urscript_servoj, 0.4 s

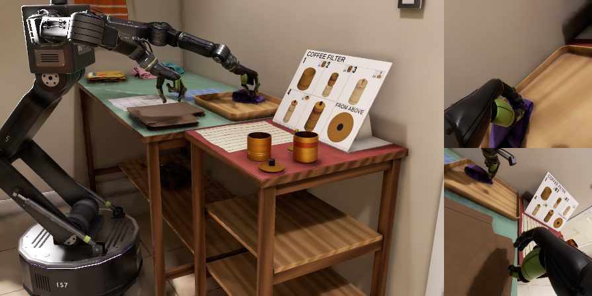R joints 96 51 -111 128 39 -63 83, 453 -146 885, 8 2 -100, 98 18 8, 39, tips 15 20 125, 24 74 126, 6 74 125, -10 41 66, -21 39 59. L joints 81 10 -105 31 57 -44 64, 759 203 833, 16 6 -99, -93 -33 -17, 0, tips 16 -41 122, 23 -57 125, 6 -55 124, -11 -43 56, -22 -42 51. Torso joints 381. Base. Camera 680 -1802 1243, -3 95 -31, 100 2 -1
servoj([1.6674, 0.8897, -1.9392, 2.2324, 0.6809, -1.0971, 1.4526]) # right
rq_move(151) # right
set_thumb([0.015, 0.020, 0.125]) # right
set_index([0.024, 0.074, 0.126]) # right
set_middle([0.006, 0.074, 0.125]) # right
set_ring([-0.010, 0.041, 0.066]) # right
set_little([-0.021, 0.039, 0.059]) # right
servoj([1.4206, 0.1678, -1.8393, 0.5349, 0.9948, -0.7635, 1.1215]) # left
rq_move(255) # left
set_thumb([0.016, -0.041, 0.122]) # left
set_index([0.023, -0.057, 0.125]) # left
set_middle([0.006, -0.055, 0.124]) # left
set_ring([-0.011, -0.043, 0.056]) # left
set_little([-0.022, -0.042, 0.051]) # left
set_torso([0.381])
set_base([0.000, 0.000, 0.0000])

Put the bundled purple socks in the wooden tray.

rq_move(150) # right
servoj([1.3992, 0.1070, -1.8723, 0.4777, 0.9001, -0.7226, 1.2246]) # left
set_thumb([0.017, -0.052, 0.118]) # left
set_index([0.022, -0.051, 0.123]) # left
set_middle([0.006, -0.048, 0.121]) # left
set_ring([-0.010, -0.043, 0.056]) # left
set_little([-0.022, -0.041, 0.051]) # left
set_base([0.000, 0.000, -0.0003])
